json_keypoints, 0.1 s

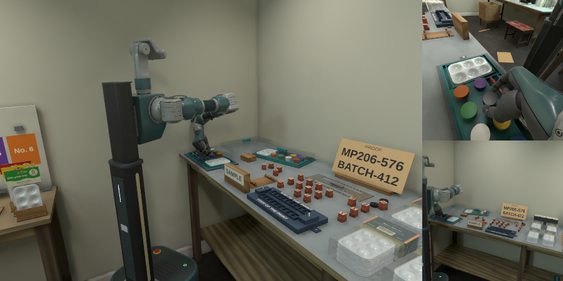R 393 -114 41, 6 -50 -86, -98 -20 4, 16, tips 16 26 125, 15 68 126, 7 45 62, -10 43 56, -22 42 51. Base. Camera -798 -968 488, 79 55 -25, 56 -83 -4
{"arm": {"points": [385.2, -53.9, 144.5, 410.8, -110.2, 40.1, 375.1, -117.4, 41.6], "thumb": [15.6, 25.6, 124.7], "index": [14.9, 68.5, 125.5], "middle": [6.6, 45.5, 62.4], "ring": [-10.4, 42.5, 55.7], "little": [-22.1, 42.3, 51.0]}, "base": [0.0, 0.0, 0.000]}

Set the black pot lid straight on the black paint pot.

{"arm": {"points": [385.6, -53.6, 141.5, 404.1, -111.3, 37.4, 383.1, -115.6, 38.2], "thumb": [16.0, 34.4, 122.5], "index": [16.0, 59.4, 123.2], "middle": [6.7, 44.7, 63.2], "ring": [-10.6, 42.8, 55.4], "little": [-21.6, 41.8, 51.3]}}
